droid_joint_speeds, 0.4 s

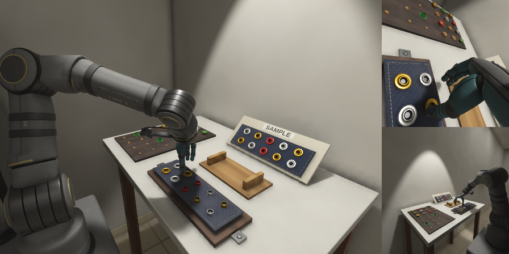R joints -84 27 -121 123 63 74 -98, 391 -39 45, 0 0 -100, 77 64 0, 50, tips 13 7 105, 17 70 105, 3 70 105. Torso joints 380. Base. Camera 106 -458 359, 54 75 -38, 81 -58 0

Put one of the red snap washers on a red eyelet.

[-0.14, 0.21, 0.40, -0.21, 0.24, -0.19, 0.50, 0.34, 0.000, 0.000, 0.000, 0.000, 0.000, 0.000, 0.000, 0.000, 0.000, 0.000, 0.000, 0.000, 0.000]
